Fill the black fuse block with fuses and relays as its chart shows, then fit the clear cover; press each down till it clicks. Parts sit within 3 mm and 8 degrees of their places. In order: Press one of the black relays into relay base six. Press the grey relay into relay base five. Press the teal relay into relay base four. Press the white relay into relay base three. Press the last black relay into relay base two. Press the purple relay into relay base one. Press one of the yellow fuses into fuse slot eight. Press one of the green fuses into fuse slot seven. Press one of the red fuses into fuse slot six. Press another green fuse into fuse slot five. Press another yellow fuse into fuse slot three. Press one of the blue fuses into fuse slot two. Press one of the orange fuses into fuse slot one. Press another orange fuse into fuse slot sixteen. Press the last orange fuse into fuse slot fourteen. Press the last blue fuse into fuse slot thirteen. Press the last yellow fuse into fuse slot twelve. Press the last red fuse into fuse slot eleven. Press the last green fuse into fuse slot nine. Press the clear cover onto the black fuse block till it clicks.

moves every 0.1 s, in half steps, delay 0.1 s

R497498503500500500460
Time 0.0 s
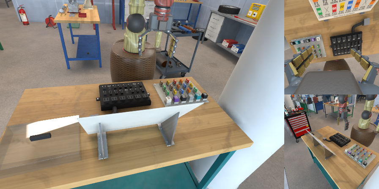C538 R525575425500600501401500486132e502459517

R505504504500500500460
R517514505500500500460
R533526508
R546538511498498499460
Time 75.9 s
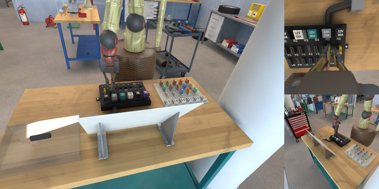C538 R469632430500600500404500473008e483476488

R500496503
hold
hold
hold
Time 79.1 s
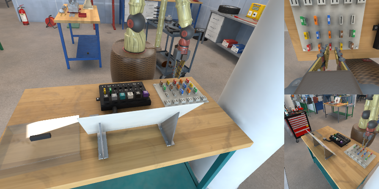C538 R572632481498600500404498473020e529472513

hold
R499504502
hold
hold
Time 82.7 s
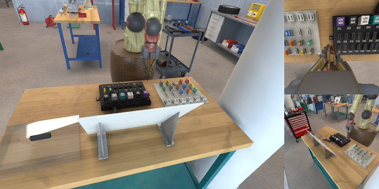C538 R516620452502600501404502473008e502465512

R392498447
R390498449
R392498450499500504500
R395500450
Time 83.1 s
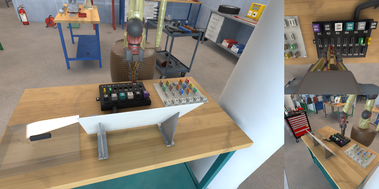C538 R494620441502600501404502473008e495467505

R405508457
R421518463
R449526476
R475528489
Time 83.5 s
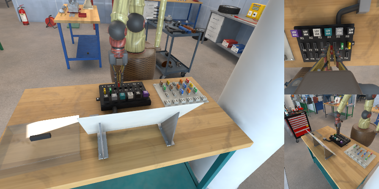C538 R478624433501600501404501474008e488471496

R493518499
hold
hold
hold
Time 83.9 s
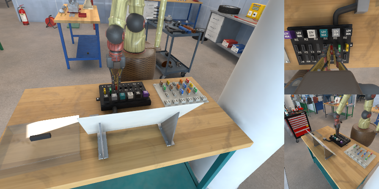C538 R477626432500600500404500473008e488472494

R499504502
R499510502
R500512503
R500512503
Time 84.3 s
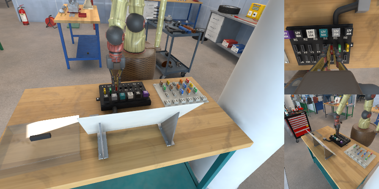C538 R477628432500600501404500473008e488473493

R499514502
R500516503
R500522503
R500522503
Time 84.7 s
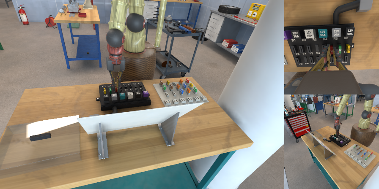C538 R477631432500600500404500473008e487474491

R500520503
R500514503
hold
hold
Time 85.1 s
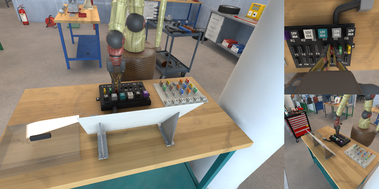C538 R477632432500600500404500473008e487475490

R500504503
R500498503500500500512
R500496503
hold
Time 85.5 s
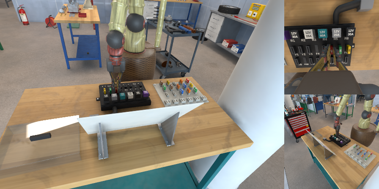C538 R477632432500600501404500473008e487475490

hold
hold
hold
R499494502
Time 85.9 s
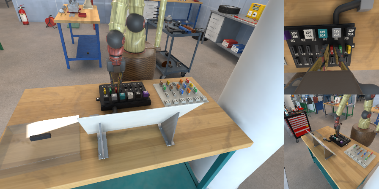C538 R477632432500600500404500473020e487475490

R499480502
R503466503
R518458510
R536458516
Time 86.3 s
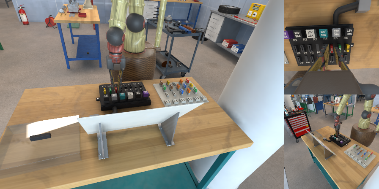C538 R478626433500600500404500473020e489472495

R564470527
R587486534
R600498540
R602502539
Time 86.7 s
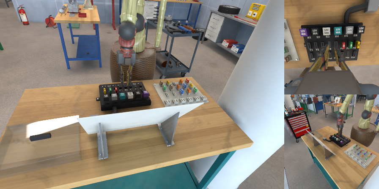C538 R495623439499600500404499474020e496468502

R602502539
R600502540
R600502540
R599502542
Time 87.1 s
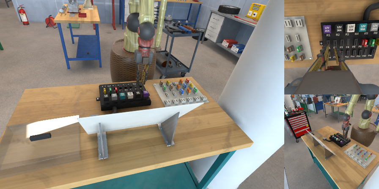C538 R517623448498600500404498473020e504468506

R600502540
R599502539
R599508539
R595514538
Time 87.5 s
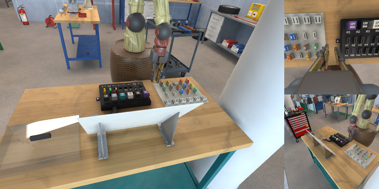C538 R538625456498600500404498473020e512468509

R579526532
R557536523
R531538514
R512530505
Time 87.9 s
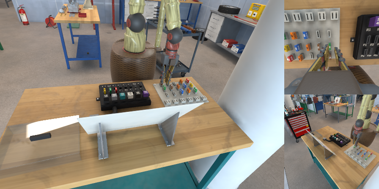C538 R551632461498600500404498473020e520472505

R500516503
hold
R497498500500500497500
hold
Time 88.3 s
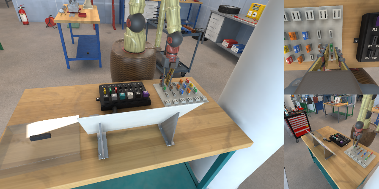C538 R551634461499600500404500473020e521473503

R499498502
R499500502
R499510502
R499522502
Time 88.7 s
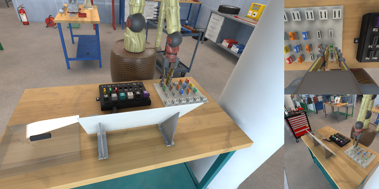C538 R551635461500600500404500473020e522474502

R500526503
R499520502
R499508502
hold
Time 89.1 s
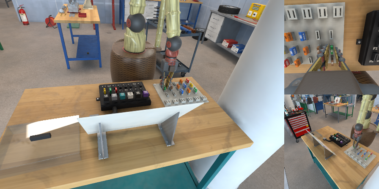C538 R551640461500600501404500473020e524476499

hold
R497498503498500499480
hold
hold
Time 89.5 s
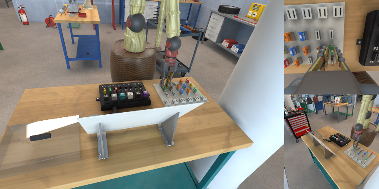C538 R551640461500600500404500473020e524476499

R497496500
hold
hold
R499496502
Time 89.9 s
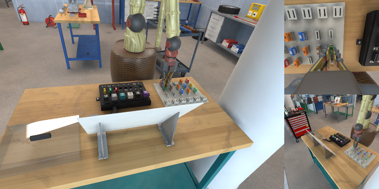C538 R551640461500600500404500473009e524476499

hold
hold
hold
R499494502
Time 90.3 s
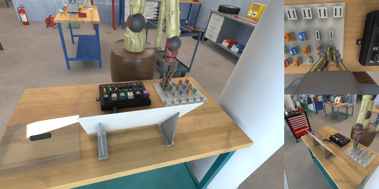C538 R551640461500600500404500473008e524476499

R499482502
R497464503
R496444502
R492432501
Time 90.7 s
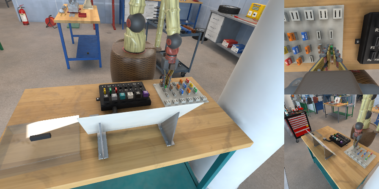C538 R551634461500600500404500473008e520473504

R473430492
R449436482502500501500
R423454472
R404474467
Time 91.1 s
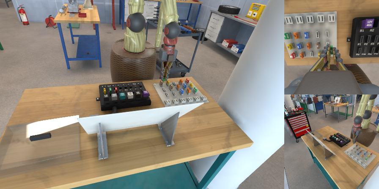C538 R542621457501600500404501473008e511467512

R398490461
R397496463
R397500463499500504500
R396498464
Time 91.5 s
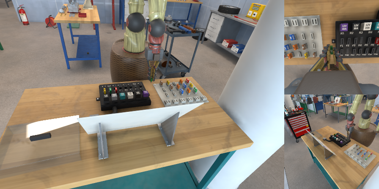C538 R521620449502600501404502473008e504466510

R396498464
R395498461
R397502463
R400504465
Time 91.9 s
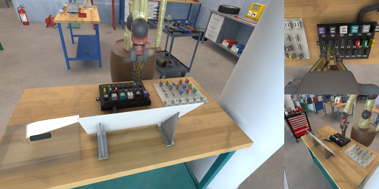C538 R500620440502600500404502473008e497467505

R412512470
R429520475
R457526486
R480526496
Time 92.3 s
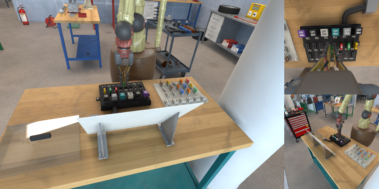C538 R486624435501600501404501473008e492470498

R494516500
hold
hold
hold
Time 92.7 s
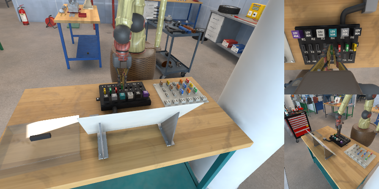C538 R485626434500600500404500473008e491471496

R499504502
R499510502
R499514502
R499514502
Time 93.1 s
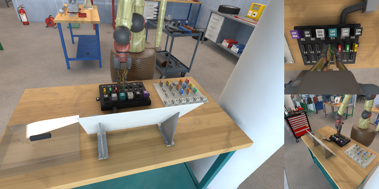C538 R485628434500600500404500473008e491472494

R499514504
R499516504499500502500
R500522503
R500524503
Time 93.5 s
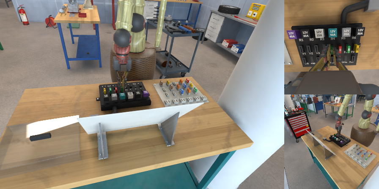C538 R485631435500600500404500473008e491474492

hold
R499514504
hold
hold
R500506503
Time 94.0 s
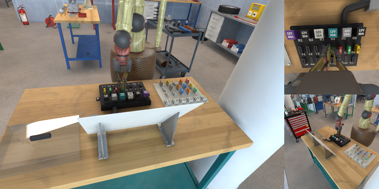C538 R485632435500600500404500473008e491474491

R499498502500500500512
R499496502
hold
hold
